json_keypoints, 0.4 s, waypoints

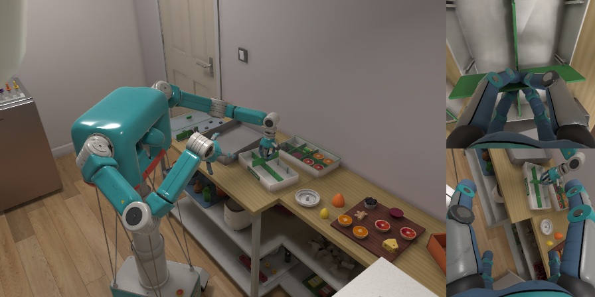R 426 -95 410, -5 77 -64, 100 3 -4, 126, tips 0 -73 123, 72 0 123, 0 72 123, -72 0 123. L 534 404 83, -9 -6 -99, -4 -100 6, 1, tips 0 7 121, 7 0 122, 0 -7 122, -7 0 122. Base. Camera 804 -1185 1172, -25 80 -54, 96 28 -3
{"right": {"points": [431.3, -187.7, 486.5, 352.9, -97.2, 413.0, 498.9, -93.4, 407.3], "thumb": [0.0, -72.6, 123.2], "index": [72.4, 0.0, 123.3], "middle": [0.0, 72.4, 123.3], "ring": [-72.4, 0.0, 123.3]}, "left": {"points": [544.5, 410.8, 201.9, 533.2, 393.4, 83.2, 534.0, 414.7, 81.9], "thumb": [0.0, 7.3, 121.3], "index": [7.5, 0.0, 122.4], "middle": [0.0, -7.5, 122.1], "ring": [-7.1, 0.0, 122.1]}, "base": [0.0, 0.0, 0.000]}

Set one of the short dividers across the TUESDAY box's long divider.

{"right": {"points": [430.6, -187.8, 486.7, 352.3, -97.3, 413.1, 498.3, -93.5, 407.6]}, "left": {"points": [550.7, 417.9, 195.1, 533.5, 395.7, 78.0, 534.2, 415.6, 75.8], "thumb": [0.0, -11.8, 107.3], "index": [-24.5, 0.0, 93.4], "middle": [0.0, 22.9, 95.7], "ring": [22.9, 0.0, 97.1]}}
